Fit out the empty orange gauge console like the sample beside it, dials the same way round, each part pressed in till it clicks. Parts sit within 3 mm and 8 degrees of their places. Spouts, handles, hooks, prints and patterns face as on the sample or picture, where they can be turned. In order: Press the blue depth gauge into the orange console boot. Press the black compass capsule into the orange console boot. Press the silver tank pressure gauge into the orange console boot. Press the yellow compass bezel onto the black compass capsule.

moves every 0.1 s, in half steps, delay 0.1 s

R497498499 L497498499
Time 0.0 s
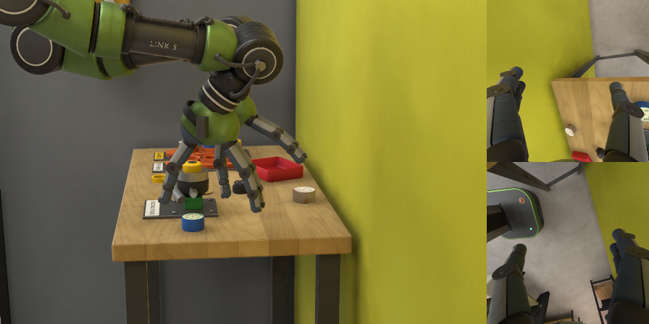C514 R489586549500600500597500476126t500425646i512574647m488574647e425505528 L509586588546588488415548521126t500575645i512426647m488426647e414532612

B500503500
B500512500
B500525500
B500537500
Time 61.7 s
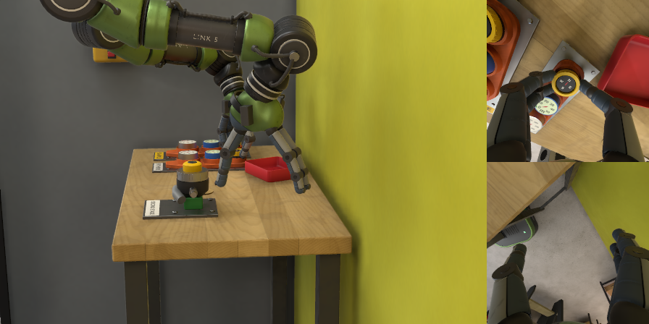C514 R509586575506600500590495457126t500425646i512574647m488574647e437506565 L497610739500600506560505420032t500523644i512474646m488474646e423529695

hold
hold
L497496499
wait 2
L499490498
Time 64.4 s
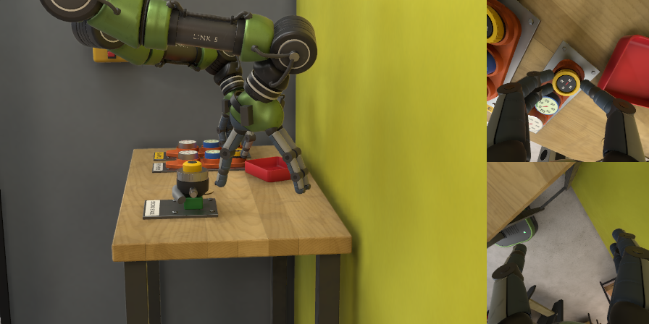C514 R509586575506600500590495457126t500425646i512574647m488574647e437506565 L497610740500600506560505420039t500527645i512471646m488471646e423529695

Lt500503500
L499492498t500503501i500499500m500499500
L499484498
L497474499494500501500i500499500m500499500
L496468500489500501500t500501500
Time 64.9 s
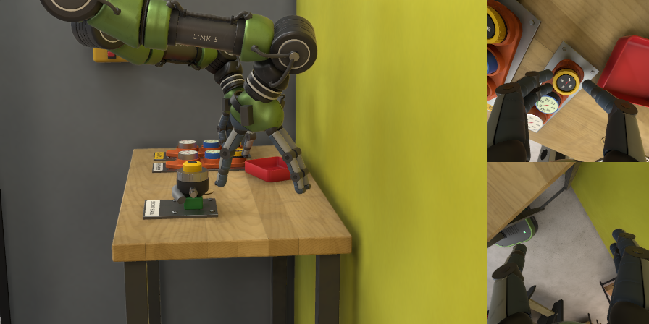C514 R509586575506600500590495457126t500425646i512574647m488574647e437506565 L497608740500600506560505420045t500531645i512469646m488469646e423529695

L496472502
L496482502494500501500
hold
hold
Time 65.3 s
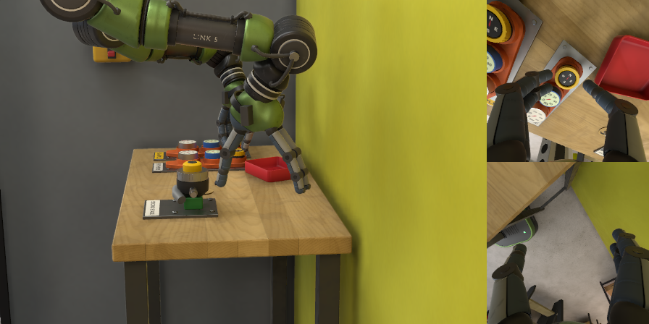C514 R509586575506600500590494457126t500425646i512574647m488574647e437506565 L497605740499600502560502420046t500532645i512469646m488469646e423529696

hold
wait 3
Lt500492500i500508500m500508500
L499498498t500488500i500512500m500512500
Li500512500m500512500
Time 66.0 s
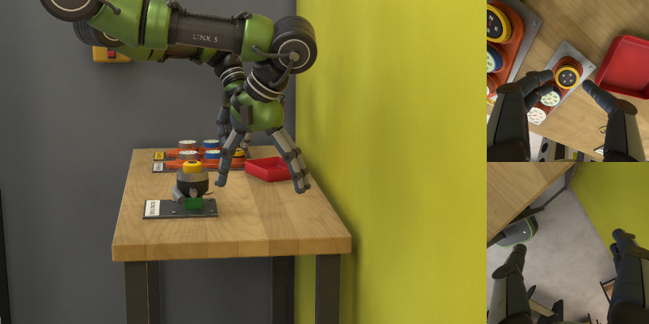C514 R509586575506600500590495457126t500425646i512574647m488574647e437506565 L496605740499600501560502420040t500529645i512472646m488472646e424529697

Lt500494499i500504499m500504499
Lt500498500i500502500m500502500
Lt500495498i500504499m500504499
L497500499t500487495i500510497m500510497
L497502499t500498500i500501500m500501500
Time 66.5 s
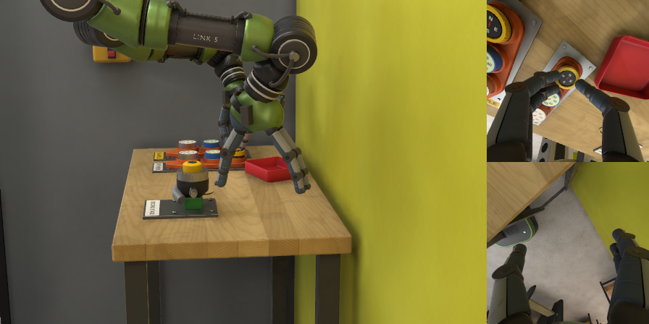C514 R509586575506600500590495457126t500425646i512574647m488574647e437506565 L497605740499600501560502420023t500520645i512480646m488480646e424529697

L497506499t500495499i500504499m500504499
L498510496t500507503i500496502m500496502
L498514496
L496520497
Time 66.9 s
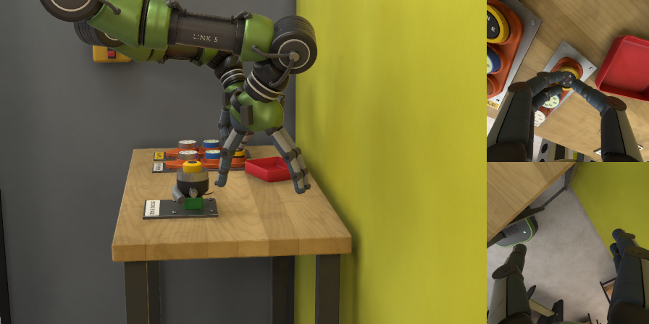C514 R509586575506600500590495457126t500425646i512574647m488574647e437506565 L497606740499600501560502420012t500514643i512485645m488485645e424528697

L496528497t500505502
L496538497t500506502i500497501m500497501
L496538497i500496502m500496502
L497534499t500508503i500496502m500496502
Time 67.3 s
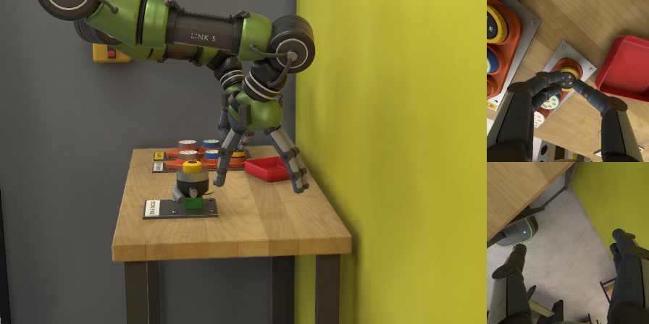C514 R508586574506600500590494457126t500425646i512574647m488574647e438506565 L497607740500600502560502420015t500515643i512484645m488484645e425528698

L497522499
L497510499t500509504i500495503m500495503
L497498499t500510504
L497488499t500511504i500494503m500494503
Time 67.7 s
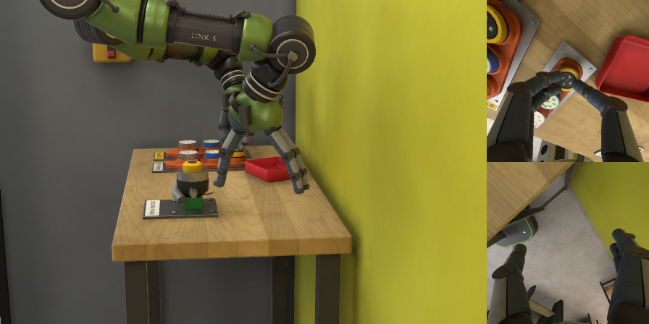C514 R508586575506600500590494457126t500425646i512574647m488574647e438506565 L497607740499600502560502420015t500515644i512484646m488484646e425528698

L495486498t500511504
L495486498t500501501
Lt500496499i500499500m500499500
Lt500494498i500502499m500502499
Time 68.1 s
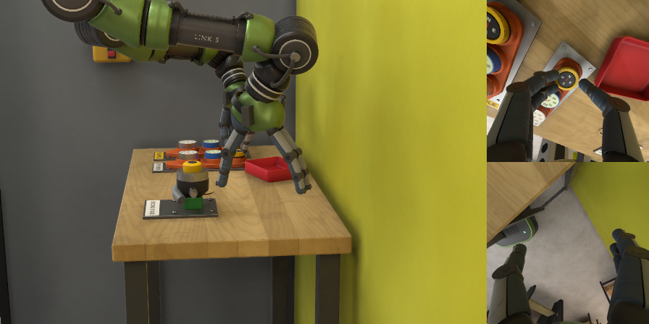C514 R509586575506600500590495457126t500425646i512574647m488574647e437506565 L497605740499600501560502420029t500525648i512478648m488478648e424529697

Li500503498m500503498
Lm500503499
hold
hold
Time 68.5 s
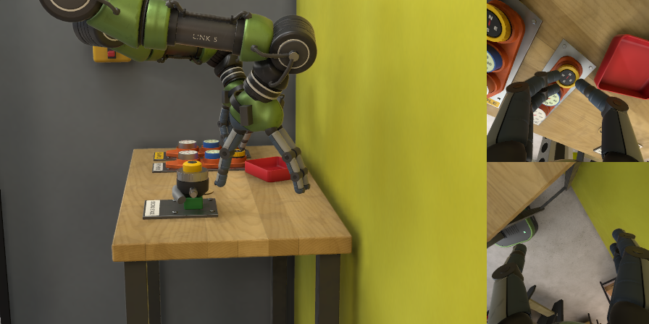C514 R508586575506600500590494457126t500425646i512574647m488574647e437506565 L496605740499600501560502420022t500520646i512481647m488481647e424529697

Lt500504500i500496500m500496500
Lt500512500i500488501m500488500
hold
Li500492500
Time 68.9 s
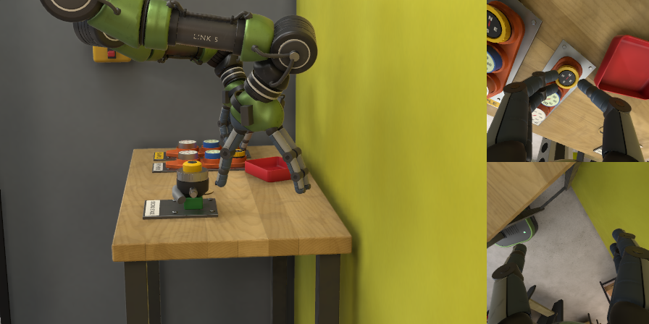C514 R509586575506600500590495457126t500425646i512574647m488574647e437506565 L497605740499600501560502420034t500526646i512475647m488475647e424529697

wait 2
Li500499500
hold
L497500499
L499502498503500501500
L498506496
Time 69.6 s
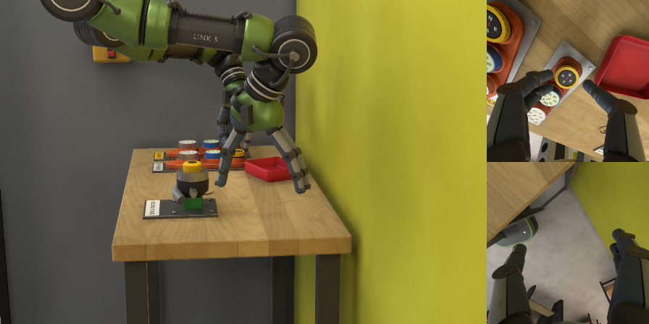C514 R509586575506600500590494457126t500425646i512574647m488574647e437506565 L497605740499600501560502420045t500532646i512470647m488470647e424529697

L498510496503500501500
L498516496
L499518498
L497518499
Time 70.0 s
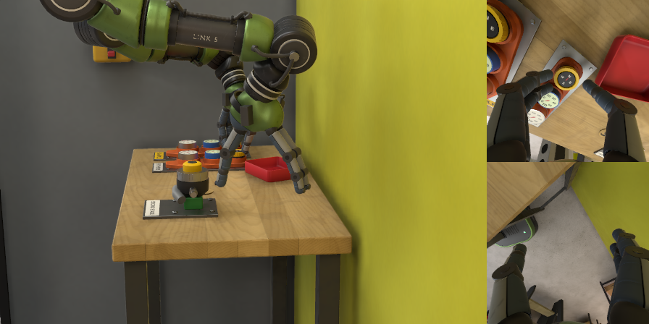C514 R509586575506600500590495457126t500425646i512574647m488574647e437506565 L497607740498600503560503420045t500532646i512470647m488470647e424529696

L497512499
hold
hold
hold
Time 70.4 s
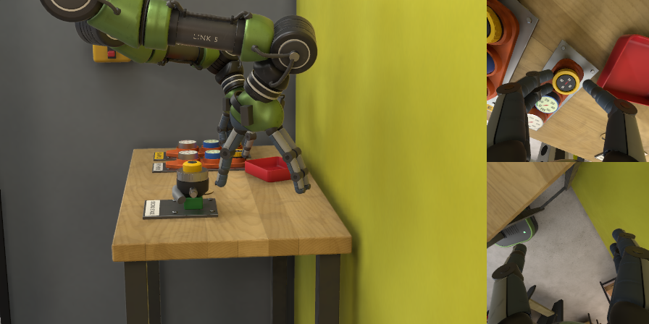C514 R509586575506600500590495457126t500425646i512574647m488574647e437506565 L497609740498600503560503420045t500532646i512470647m488470647e425528697

Lt500495500i500504500m500505500
Lt500494500i500505500
Li500505500m500505500
Lt500494500i500505500m500501500
Lt500494500i500500499
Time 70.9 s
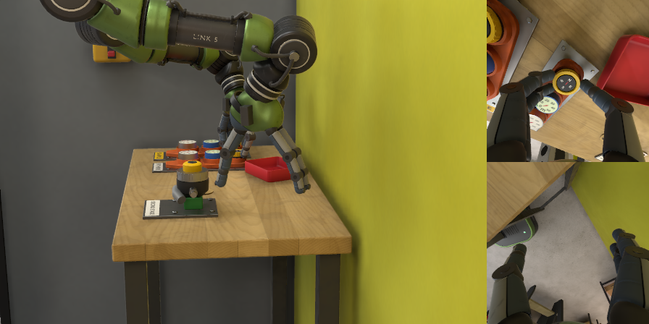C514 R509586575506600500590495457126t500425646i512574647m488574647e437506565 L497609740498600503560503420037t500527646i512473647m488473647e425528697

Lt500495499i500504499m500504499
Lt500487495i500511497m500512497
Lt500479491i500519495m500519494
Lt500477489i500521493m500521493
Lt500477490i500521493m500521493
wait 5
L497494499
hold
hold
L497492499
hold
L497490499
hold
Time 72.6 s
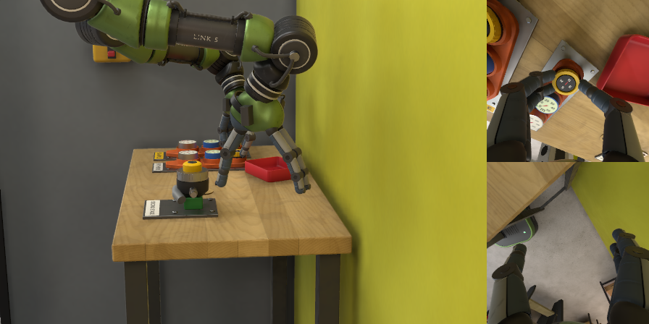C514 R509586575506600500590495457126t500425646i512574647m488574647e437506565 L497609740498600503560503420032t500523645i512474646m488474646e425528697

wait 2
L497494499t500488496i500511497m500511497
Lt500501500i500501500m500501500
Lt500501500i500498500m500499500
L499490498t500502500i500497500m500497500
L498474496t500502500i500496500m500496500
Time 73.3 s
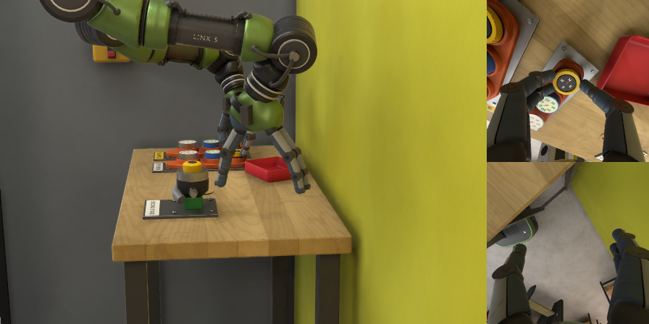C514 R508586575506600500590495457126t500425646i512574647m488574647e437507564 L497609740498600503560503420036t500526645i512473647m488473647e425528697

L496454497t500509500i500492500m500492500
L496424497t500516500i500486500m500486500
L496402497i500488500m500488500
L496404497
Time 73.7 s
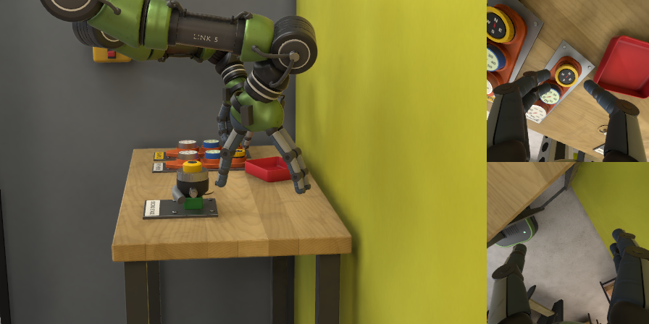C514 R509586575506600500590495457126t500425646i512574647m488574647e437506565 L497601740498600503560503420056t500536645i512463647m488463647e423529696

L496420497t500504500
L496450497m500499500
L497472499
hold
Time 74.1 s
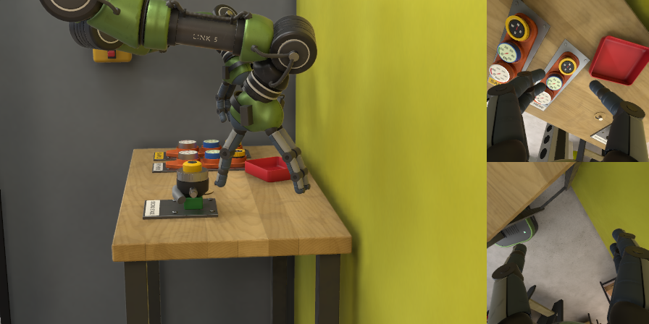C514 R508586575506600500590495457126t500425646i512574647m488574647e437506565 L497589739498600503560503420067t500542645i512458647m488458647e422530695

hold
hold
hold
hold
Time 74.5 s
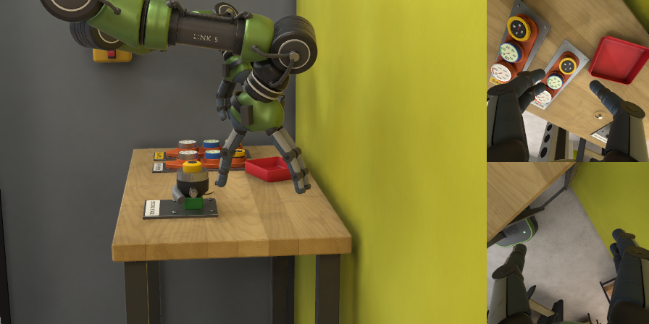C514 R509586575506600500590495457126t500425646i512574647m488574647e437506565 L497589740498600503560503420067t500543645i512458647m488458647e422530695

hold
hold
hold
hold
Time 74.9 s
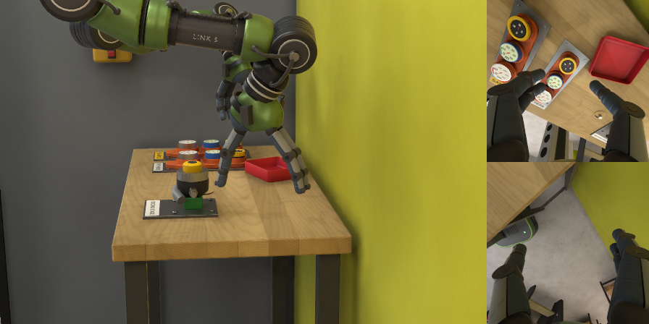C514 R509586575506600500590495457126t500425646i512574647m488574647e437506565 L497589740498600503560503420067t500543645i512458647m488458647e422530695

done
